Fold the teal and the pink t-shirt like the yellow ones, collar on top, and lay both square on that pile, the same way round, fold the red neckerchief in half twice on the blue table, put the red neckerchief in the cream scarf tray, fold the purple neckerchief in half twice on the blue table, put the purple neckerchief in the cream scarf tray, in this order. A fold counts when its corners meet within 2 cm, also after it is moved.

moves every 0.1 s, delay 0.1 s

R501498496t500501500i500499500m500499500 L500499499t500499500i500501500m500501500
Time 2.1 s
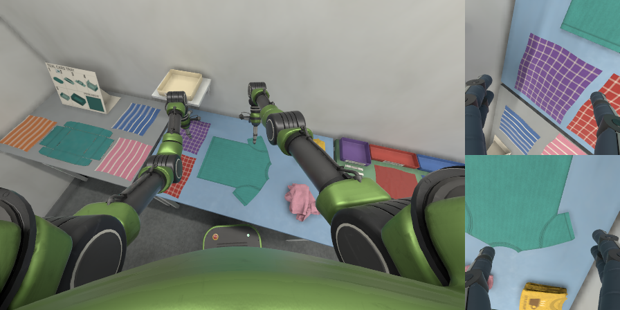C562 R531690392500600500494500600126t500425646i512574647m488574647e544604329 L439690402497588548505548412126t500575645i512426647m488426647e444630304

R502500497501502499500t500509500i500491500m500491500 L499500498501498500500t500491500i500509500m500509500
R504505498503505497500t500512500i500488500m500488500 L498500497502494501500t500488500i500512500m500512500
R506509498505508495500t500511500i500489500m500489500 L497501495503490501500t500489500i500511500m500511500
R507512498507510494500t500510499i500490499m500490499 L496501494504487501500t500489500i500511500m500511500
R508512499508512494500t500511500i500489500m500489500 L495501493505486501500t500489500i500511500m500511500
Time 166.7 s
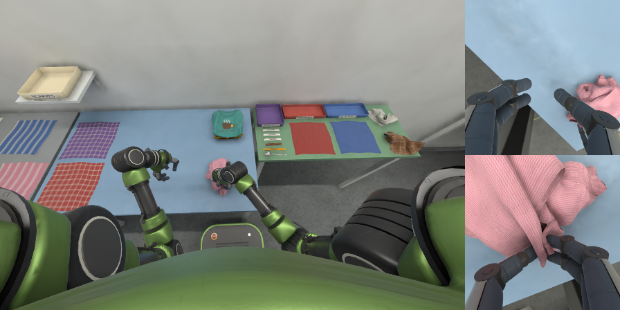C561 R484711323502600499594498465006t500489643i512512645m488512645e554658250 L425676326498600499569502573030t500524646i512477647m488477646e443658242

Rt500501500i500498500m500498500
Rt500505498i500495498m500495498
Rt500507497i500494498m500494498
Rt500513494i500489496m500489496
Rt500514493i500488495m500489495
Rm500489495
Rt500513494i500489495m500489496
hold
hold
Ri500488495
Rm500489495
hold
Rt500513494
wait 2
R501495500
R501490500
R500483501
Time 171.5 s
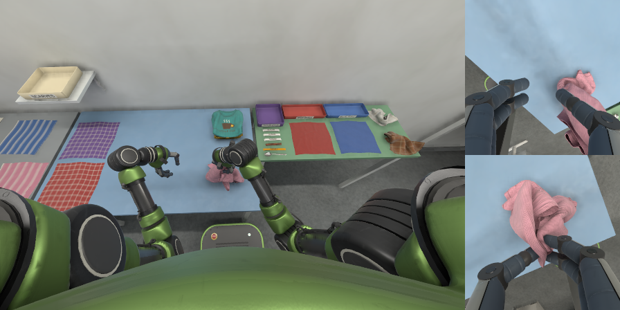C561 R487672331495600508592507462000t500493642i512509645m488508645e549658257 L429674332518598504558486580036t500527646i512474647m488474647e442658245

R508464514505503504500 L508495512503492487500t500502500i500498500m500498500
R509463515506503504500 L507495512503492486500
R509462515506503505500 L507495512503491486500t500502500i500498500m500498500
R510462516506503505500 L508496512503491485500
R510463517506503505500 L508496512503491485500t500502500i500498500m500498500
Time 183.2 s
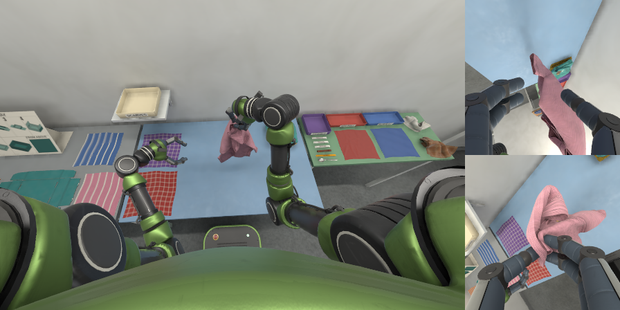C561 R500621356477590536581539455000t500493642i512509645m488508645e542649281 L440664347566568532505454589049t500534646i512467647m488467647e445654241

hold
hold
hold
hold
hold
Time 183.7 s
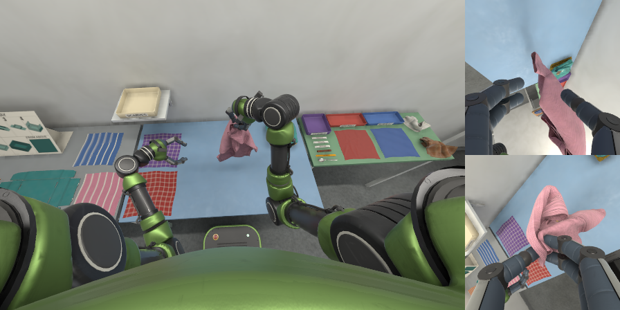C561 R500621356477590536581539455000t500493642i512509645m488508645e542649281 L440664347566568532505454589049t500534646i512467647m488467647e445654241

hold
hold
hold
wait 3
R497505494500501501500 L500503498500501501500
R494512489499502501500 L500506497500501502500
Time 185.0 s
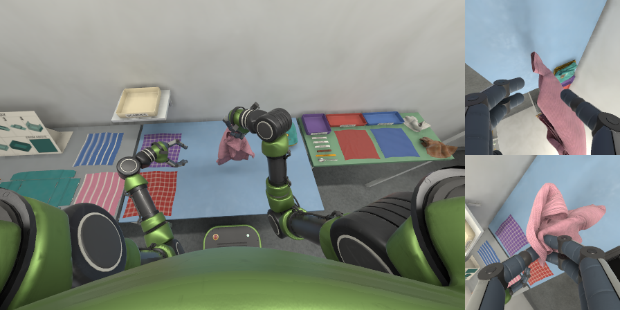C561 R497629351476590536577540451000t500493642i512509645m488508645e544651272 L440668346563571530509455589048t500533646i512468647m488468647e445654240

R489530487498506503500 L501517493500503506500t500499500
R491531489498507503500 L501518493500503507500i500501500m500501500
R492532490498507503500 L501519493499503507500
R493533492498508504500 L501520493499503508500t500495499i500504499m500503499
R494534494498508504500 L501520492499503508500t500498500i500502500m500502500
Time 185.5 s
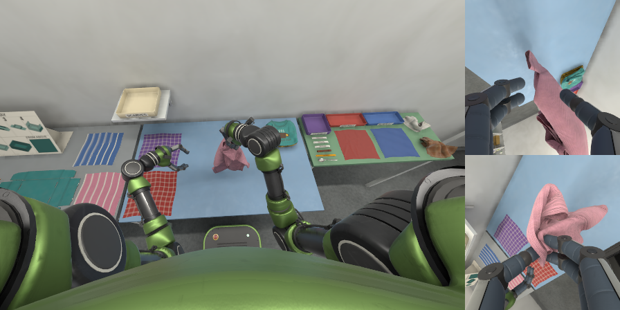C561 R493641347476590535571541443000t500493642i512509645m488508645e548653260 L440676343558577527516456588046t500532646i512469647m488469647e446653238

R496534497498508504500 L501521492500503508500t500495499i500504499m500504499
R498534500498508504500 L501522491500503508500t500500501i500501500m500501500
R501535506497508504500 L501522492500504508500
R504535513497508503500 L501523492499504509500t500500501
R507535522498507503500 L501523492499504509500t500500499m500500501
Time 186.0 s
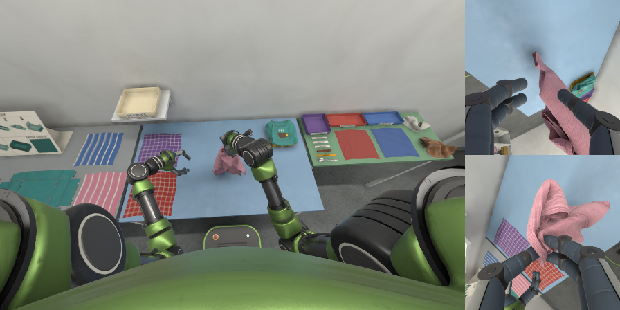C561 R491654347475590535562542434000t500493642i512509645m488508645e552654251 L440684341551583524525459588041t500529646i512472646m488471646e447653236

R509534530498507503500 L502523492499504509500t500499499m500499500
R510533536498507503500 L502523491499504509500i500501500m500501500
R511531540499507503500m500488495 L504523491499504509500i500499500m500501500
R513530541499506502500 L505523492499504509500t500495499i500503499m500504499
R514529540500505502500 L507522492499504509500t500499500i500502500m500503500
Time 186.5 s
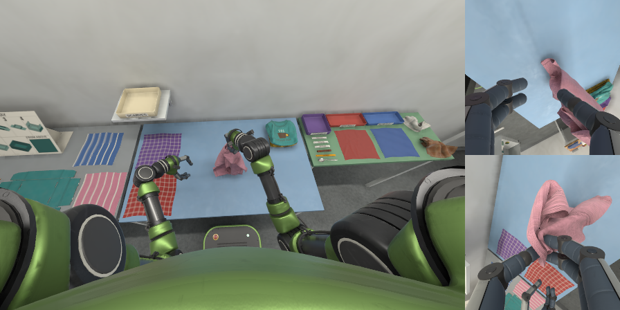C561 R494668360475591534554542427000t500493642i512509645m488508645e551654253 L440694338542589521534464587039t500528645i512472646m488472646e448653233

R514527538500505502500 L509521493498504508500t500495499i500504499m500504499
R514525536500504502500 L511521493498504508500t500500501i500501501m500501501
R515523535500504501500 L513521493498504508500t500496499i500503500m500503500
R515522534501503501500 L514520493498504508500t500501501i500501501m500500501
R516521533501503501500 L515519494498504508500t500497500i500502500m500503500
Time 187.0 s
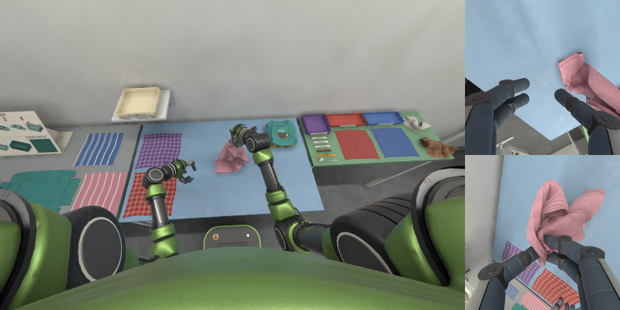C561 R500678375475590535549543424000t500493642i512509645m488508645e549653261 L444702335532593516543470585032t500524645i512475646m488476646e448652230

R517519533 L515518494499504508500t500501501i500499500m500500501
R517517531501502501500 L515517495499504507500i500500501
R517515531501502500500 L515517495499504507500
R516515529501502500500 L515516495499503506500i500501500m500500499
R516513528501502500500 L514514495499503506500m500501499
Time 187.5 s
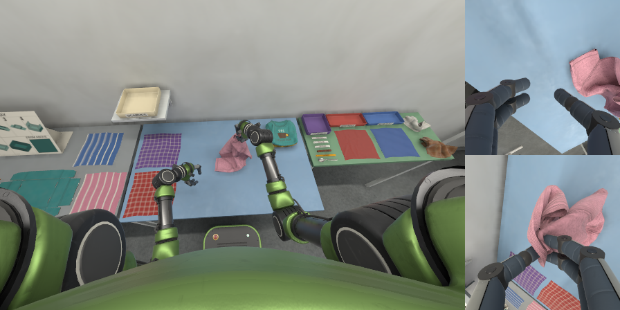C561 R506685388475590536546544423000t500493642i512509645m488508645e548652269 L449710333524596513550477584032t500525645i512475647m488476647e446652228

R515512526 L513513495499503505500
R515510524501502501500 L513512496499503505500t500499500i500501500
R513508522 L512511496499502504500
R512507519 L511510497499502504500
R508504513
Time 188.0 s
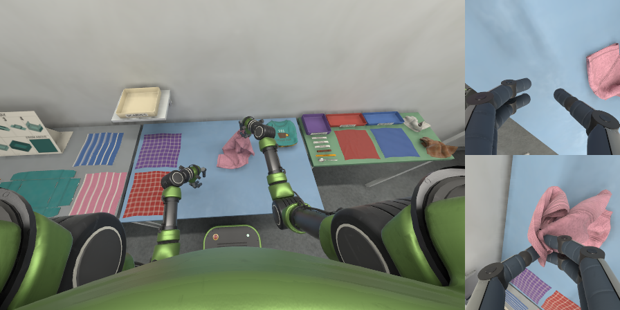C561 R511690398475589537544545422000t500493642i512509645m488508645e547650277 L454715332517598510554482582030t500524645i512477647m488477646e444652226

L504503498
R502500502
hold
hold
hold
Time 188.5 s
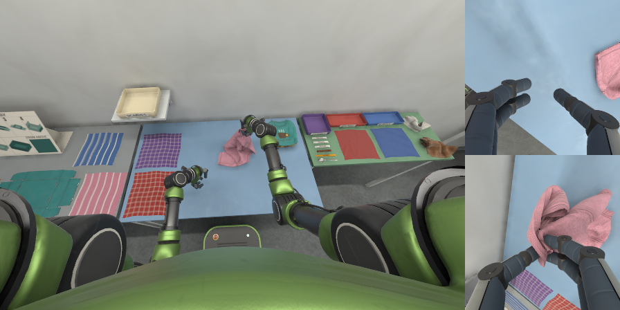C561 R513691401475589538544545422000t500493642i512509645m488508645e547649280 L455716332516598510555483582030t500524645i512477647m488477646e443652226

hold
hold
hold
hold
hold
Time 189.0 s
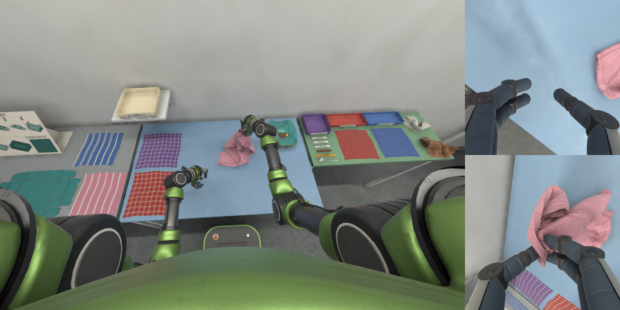C561 R513691401475589538544545422000t500493642i512509645m488508645e547649280 L455716332516598510555483582030t500524645i512477647m488477646e443652226

R500499499
hold
R499499499
R498499498 B501498500
R496499497 B501496500
R494499496 B502494500
R492499495 B503492500
R490499494 B504490500
R488499494 B504489500
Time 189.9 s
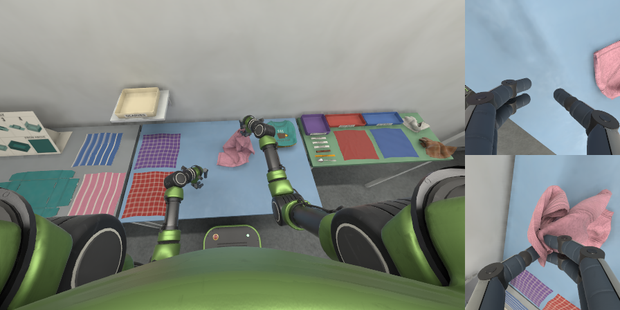C561 R511693398475589537544545423000t500493642i512509645m488508645e548651278 L456718329516598510555483582030t500524645i512477647m488477646e444654224

R486499493 B504488500
R484499492 B505487501
R482499491 B506485501
R481499490 B506484500
R481500491 B506484500
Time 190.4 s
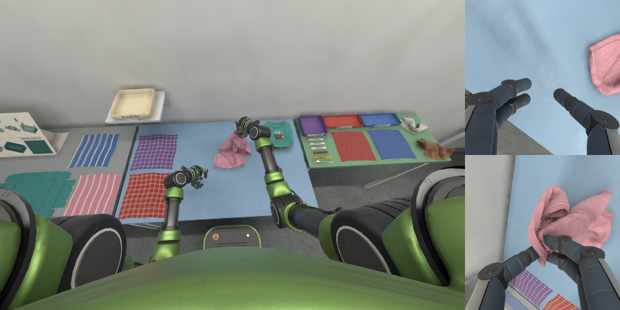C561 R511693396475589538544545422000t500493642i512509645m488508645e552652276 L461718329516598510555483582030t500524645i512477647m488477646e449654224

R481500490500501500500 B506484500
R480499490 B506485500
R480499490 B505485500
R481498490 B505485501
R482498491 B505486501
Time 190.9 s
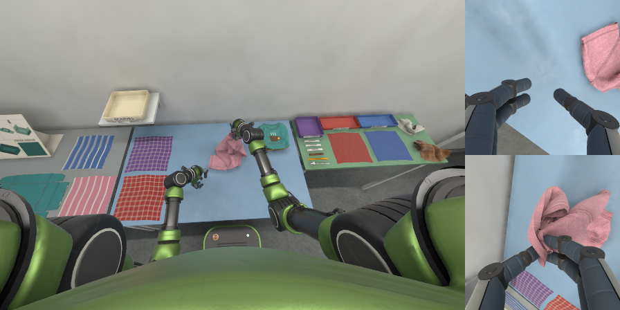C562 R503694390476589538543545422000t500493642i512509645m488508645e548653272 L460719328516598510556483581030t500524645i512477647m488477646e447655223

R484499492 B505487500
R486499493 B504489500
R487499493 B503490500
R489499494 B503492500
R490499495 B502494500
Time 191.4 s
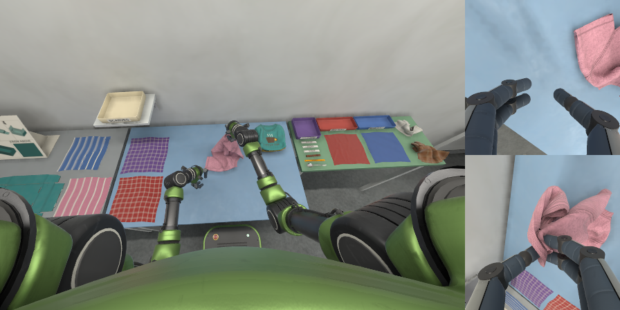C561 R497687392476589538543545422000t500493642i512509645m488508645e547646275 L460712332516598510556483581030t500524645i512477647m488477646e447647227

R493499496 B502496500
hold
hold
hold
hold
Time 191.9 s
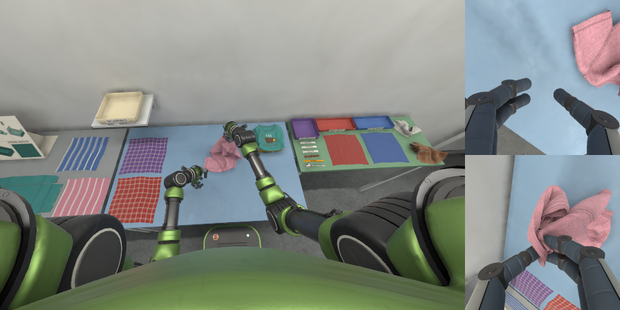C561 R490689390475589537544545423000t500493642i512509645m488508645e545648275 L457714330515598510554483582030t500524645i512477647m488477646e446649225

hold
hold
hold
hold
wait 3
L506502506499499501500
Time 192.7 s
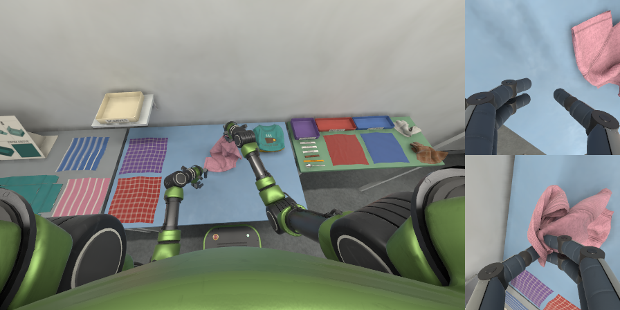C561 R490689389475589537544545423000t500493642i512509645m488508645e545648275 L457714330516598510554483582030t500524645i512477647m488477646e446649225

L512505513499498502500
L518509521498497503500
L521511525497497504500
L524513528496496505500
L525514530496495506500
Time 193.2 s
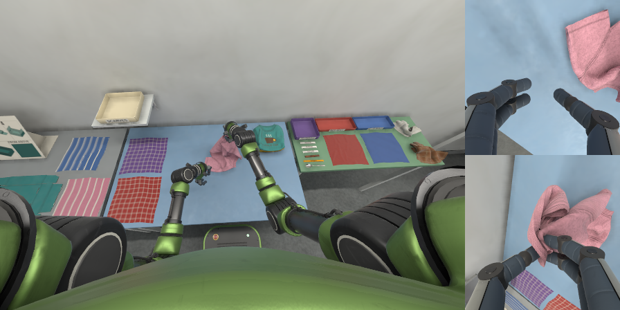C561 R490689390475589537544545423000t500493642i512509645m488508645e545648275 L462717337512599508552487584030t500524645i512477647m488477646e444650231

L526516530496495506500
L526518530496494506500
L525520530495494506500
L523521529496495506500
L520523526496496505500
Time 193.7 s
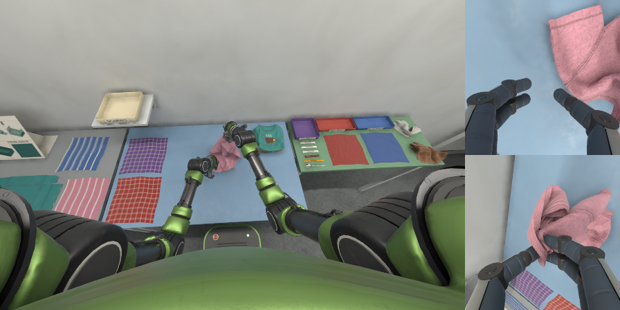C561 R490689389475589537544545423000t500493642i512509645m488508645e545648275 L471724348504600501546497589030t500524645i512477647m488477646e445652247

L518524523497496504500
L515525520498497503500
L513526517
L510527514
L508526511
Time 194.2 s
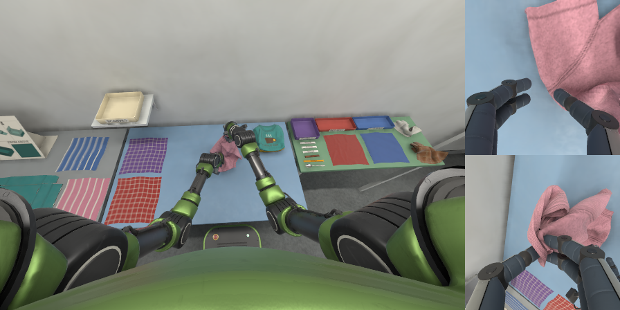C561 R490689389475589537544545423000t500493642i512509645m488508645e545648274 L477734357499600498543503590030t500524645i512477647m488477646e449650262

L505524508
L503520504
L501517501
L500514500
L500511499
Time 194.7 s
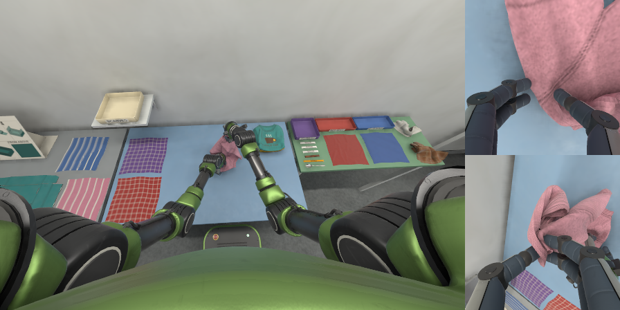C561 R490689389475589537544545423000t500493642i512509645m488508645e545648274 L479743360499600498543503590030t500524645i512477647m488477646e451648270

L500509499
hold
Lt500501500
hold
hold
